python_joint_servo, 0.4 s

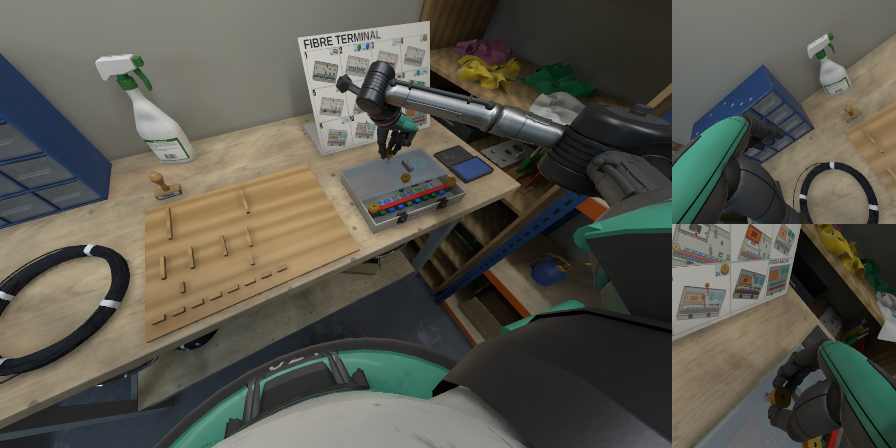R joints 76 51 -78 96 43 -103 104, 534 -316 982, -2 -3 -100, 43 -90 2, 18, tips 15 31 124, 23 63 125, 6 64 125, -10 43 56, -22 42 51. L joints 93 86 -40 117 89 -105 37, 361 378 1302, 0 -1 -100, -99 -16 0, 96, tips 15 12 123, 21 -106 124, 4 -106 125, -13 -107 122, -28 -104 102. Torso joints 318. Base. Head -18 52. Camera 95 -23 1363, 54 -19 -82, -30 -95 2
right.servo_j([1.320, 0.891, -1.358, 1.683, 0.746, -1.793, 1.823])
right.gripper.move(0.018)
right.move_thumb(0.015, 0.031, 0.124)
right.move_index(0.023, 0.063, 0.125)
right.move_middle(0.006, 0.064, 0.125)
right.move_ring(-0.010, 0.043, 0.056)
right.move_little(-0.022, 0.042, 0.051)
left.servo_j([1.623, 1.498, -0.699, 2.034, 1.551, -1.841, 0.639])
left.gripper.move(0.096)
left.move_thumb(0.015, 0.012, 0.123)
left.move_index(0.021, -0.106, 0.124)
left.move_middle(0.004, -0.106, 0.125)
left.move_ring(-0.013, -0.107, 0.122)
left.move_little(-0.028, -0.104, 0.102)
torso.move(0.318)
base.move(0.000, 0.000, 0.000)
head.move(-0.307, 0.906)

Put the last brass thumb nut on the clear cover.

right.servo_j([1.323, 0.899, -1.355, 1.658, 0.745, -1.792, 1.820])
right.gripper.move(0.002)
right.move_thumb(0.015, 0.043, 0.121)
right.move_index(0.022, 0.059, 0.124)
right.move_middle(0.006, 0.057, 0.122)
right.move_ring(-0.011, 0.042, 0.056)
left.servo_j([1.624, 1.497, -0.698, 2.034, 1.551, -1.843, 0.639])
